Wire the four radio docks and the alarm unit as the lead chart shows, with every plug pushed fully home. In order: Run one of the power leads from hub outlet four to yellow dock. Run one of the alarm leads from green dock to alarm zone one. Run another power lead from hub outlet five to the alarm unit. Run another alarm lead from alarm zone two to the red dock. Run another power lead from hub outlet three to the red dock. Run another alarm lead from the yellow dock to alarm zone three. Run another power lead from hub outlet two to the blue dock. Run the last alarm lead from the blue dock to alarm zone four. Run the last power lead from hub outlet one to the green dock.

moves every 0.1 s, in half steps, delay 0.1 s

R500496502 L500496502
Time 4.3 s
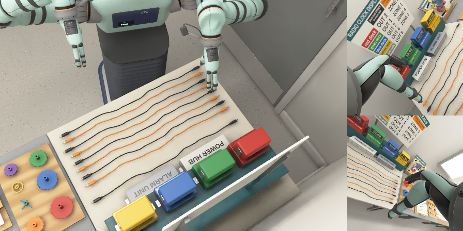C565 R442727414500600500525500403081t513490603i518589604m503590605e374724444 L542739404500600500475500597081t513510603i518411604m503410605e585729472

R499490506e499492504 L499490504e497488505
R499474508498500500500e495470517 L497472509498500500500e495464517
R498454510e494450525 L498452510e492444524
R498444512e497442523 L500442510e487436522
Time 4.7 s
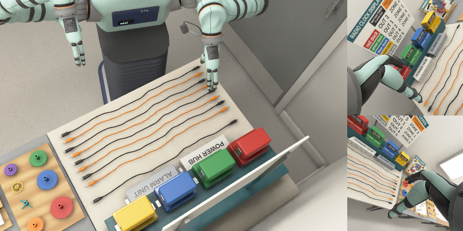C565 R442721415500600499525499403081t513490603i518589604m503590605e373717448 L541733405500600499475501597081t513510603i518411604m503410605e584721476

R499444506e501444516 L501444506e486440516
R502452498e500448514 L500454500e487448510
R503462493e500454512 L501464494e489454508
R503474493e497462509 L503476493e493462507
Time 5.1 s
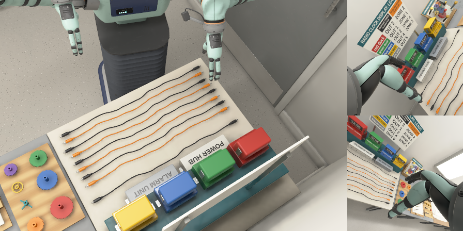C565 R442710415500600500524500403081t513490603i518589604m503590605e373705452 L541722405500600500475500597081t513510603i518411604m503410605e581708480

R501490496e497476505 L501490496500500500500e498478502
R502498500500500500500 L500500500
hold
R500496502 L502496502500500500500
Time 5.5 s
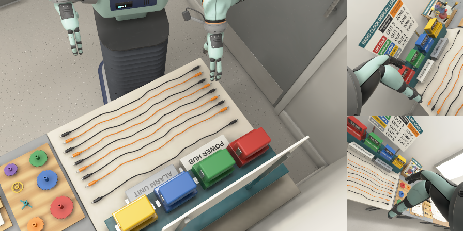C565 R442710414500600500524500403081t513490603i518589604m503590605e373702452 L542722404500600500475500597081t513510603i518411604m503410605e581706480

hold
hold
B503495504
B509486510
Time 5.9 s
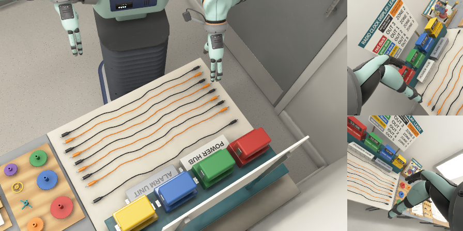C565 R442710414500600500525500403081t513490603i518589604m503590605e372702451 L542722404500600500475500597081t513510603i518411604m503410605e581705480

B516476518
B523467525
L488500490 B528460531
B532454535
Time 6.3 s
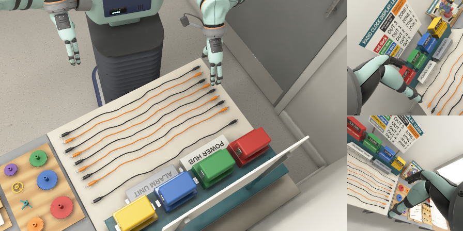C565 R439710399500600500532500405081t513490603i518589604m503590605e367702432 L540722397500600500468500595081t513510603i518411604m503410605e573706475

B535450538
B536448540
B536449539
B534452537
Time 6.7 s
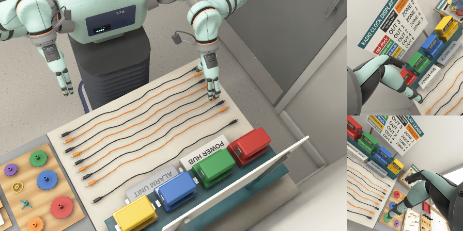C565 R437710375500600500543500410081t513490603i518589604m503590605e362702399 L537722385500600500457500590081t513510603i518411604m503410605e561706467

B530457533
R503494508500500500500 B526462528
B520471522
R504494512 B513481515
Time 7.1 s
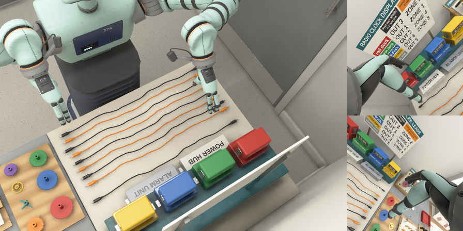C565 R437710356500600501551500414081t513490603i518589604m503590605e361702375 L536722375500600500449500586081t513510603i518411604m503410605e553705460

B506491507
hold
hold
hold
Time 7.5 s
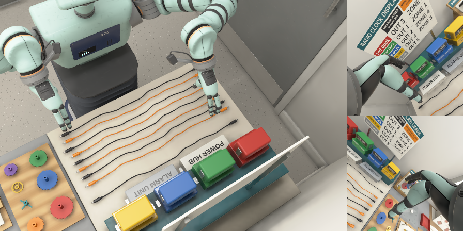C565 R439710356500600500552500414081t513490603i518589604m503590605e361702372 L537721376500600500448500586081t513510603i518411604m503410605e552705459

hold
hold
hold
hold
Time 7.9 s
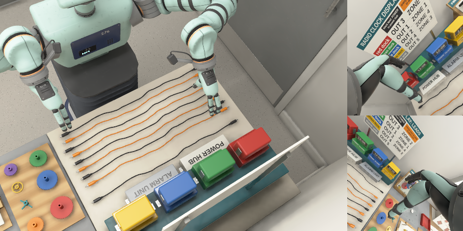C565 R438710354500600500552500414081t513490603i518589604m503590605e361702371 L536722374500600500448500586081t513510603i518411604m503410605e552706459

hold
hold
hold
hold
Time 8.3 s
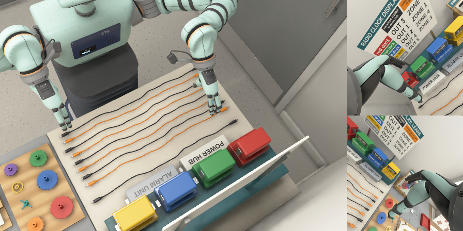C565 R438710355500600500552500414081t513490603i518589604m503590605e361702372 L537722375500600500448500586081t513510603i518411604m503410605e552705459

hold
hold
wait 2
Lm500502500
Li498500500m500517498
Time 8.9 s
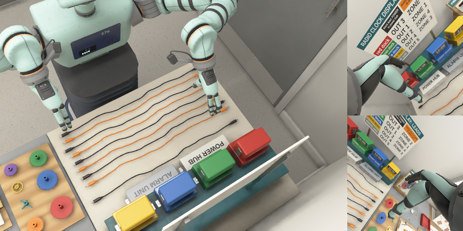C565 R438710355500600500552500414081t513490603i518589604m503590605e361702372 L537722375500600500448500586081t513510603i518411604m503412605e552705459

Li496500500m500540486
Li496500500m501547466
Li497500500m502533462
Lm501513472
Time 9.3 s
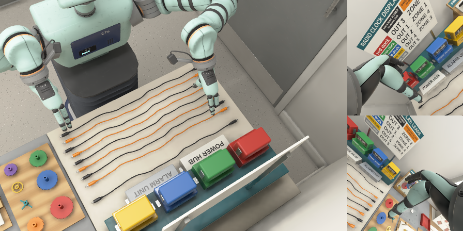C565 R438710355500600500552500414081t513490603i518589604m503590605e361702372 L537722375500600500448500586062t513510603i514411604m504461575e552705459

Lm501503488
hold
hold
Rm500498500
Ri498500500m500483498
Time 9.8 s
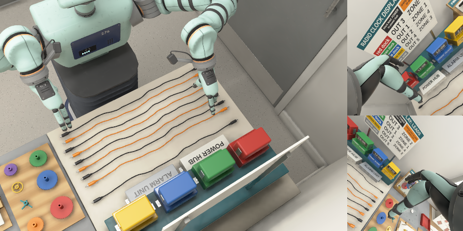C565 R438710355500600500552500414081t513490603i518589604m503589605e361702372 L537722375500600500448500586061t513511603i513411604m505464563e552705459

Ri496500500m500460486
Ri496500500m501453466
Ri497500500m502467462
Rm501487472
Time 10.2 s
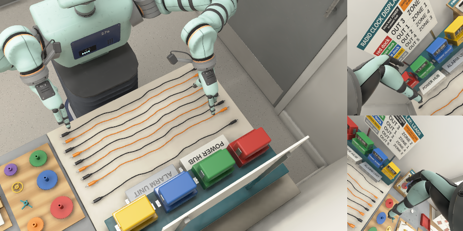C565 R438710355500600500552500414062t513490603i514589604m504539575e361702372 L537722375500600500448500586061t513511603i513411604m505464563e552705459

Rm501497488
hold
Rt500501500i500499500 Lt500499500i500501500
R501518496t500506501i500494501 L509516509t500494501i500506501
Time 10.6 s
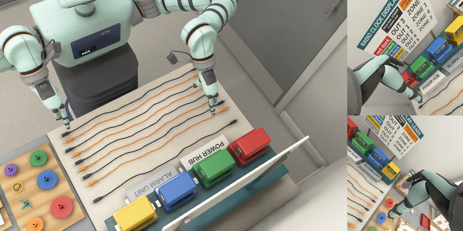C565 R438710355500600500552500414060t513490603i513588604m505536563e361702372 L537722375500600500448500586060t513510603i513412604m505464563e552705459

R505546483t500509499i500489497 L525540516t500491499i500511497
R510572472t500512494i500485489 L540562522t500488494i500515489
R513590464502500500500t500513488i500487487 L549580529502500502500t500487488i500513487
R514600461t500511488i500490490 L554588532t500489488i500510490
